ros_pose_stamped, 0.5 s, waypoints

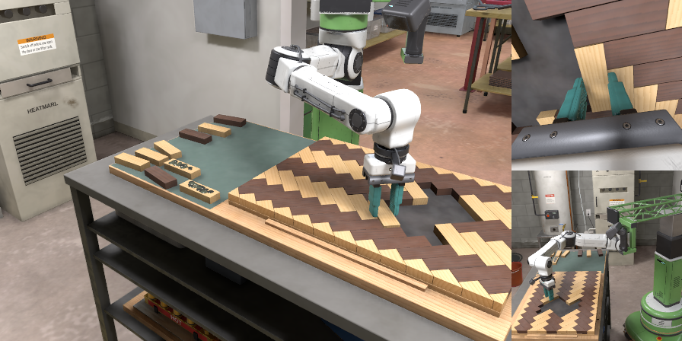R 908 103 68, 1 0 -100, 26 -97 0, 34. Base. Camera 1833 -21 618, -88 -15 -45, -16 99 -2
pose: {position: {x: 0.9079, y: 0.1032, z: 0.0680}, orientation: {x: 0.992, y: 0.129, z: 0.003, w: 0.000}}
gripper: {position: 0.0343}
base: {forward: 0.0000, left: 0.0000, turn_left: 0.000}

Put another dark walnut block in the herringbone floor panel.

pose: {position: {x: 0.9073, y: 0.0999, z: 0.0706}, orientation: {x: 0.992, y: 0.127, z: 0.003, w: 0.002}}
gripper: {position: 0.0463}
